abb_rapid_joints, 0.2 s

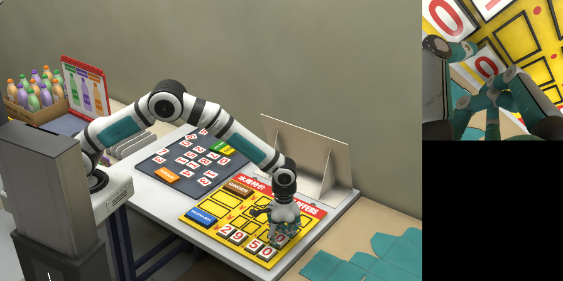R joints 67 49 80 0 50 -58, 309 -584 34, 0 -1 -100, 99 -15 0, 42, tips 0 -44 146, -14 4 118, 12 18 146, -12 17 146, 20 7 91. Torso joints 666. Base. Camera -870 -1069 1173, 72 45 -52, 51 -86 -4
MoveAbsJ [66.8,49.4,80.0,-0.4,49.8,-57.8], vmax, fine, tool0;
g_MoveTo 41.5;
Set_thumb [0.0,-43.9,146.2];
Set_index [-14.0,4.0,117.6];
Set_middle [11.7,17.6,146.2];
Set_ring [-12.3,17.3,146.4];
Set_little [20.2,7.2,91.4];
Set_torso [666.0];
Set_base [0.0,0.0,0.0];

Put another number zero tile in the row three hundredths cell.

MoveAbsJ [66.7,49.8,80.0,-0.4,49.3,-57.7], vmax, fine, tool0;
g_MoveTo 26.6;
Set_thumb [0.0,-33.5,143.7];
Set_index [-17.0,5.6,113.2];
Set_middle [9.2,11.3,143.1];
Set_ring [-10.1,11.3,143.8];
Set_little [20.2,6.7,93.3];
Set_base [-0.1,-0.2,0.0];
